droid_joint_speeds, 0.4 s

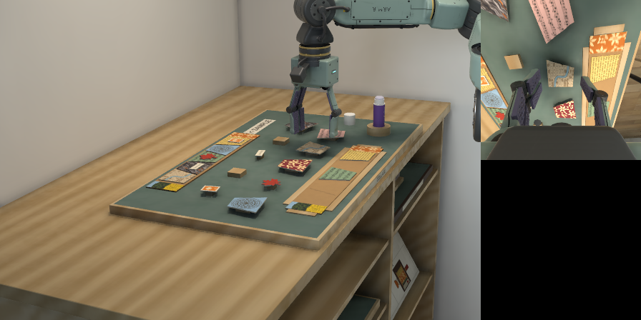R joints 87 106 -77 117 -70 94 -43, 596 -177 74, 0 0 -100, -97 25 0, 71. Torso joints 619. Camera 261 1292 527, 30 -89 -33, -95 -31 -4

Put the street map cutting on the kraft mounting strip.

[0.00, -0.08, -0.12, 0.06, -0.12, -0.08, 0.00, 0.41, 0.000]
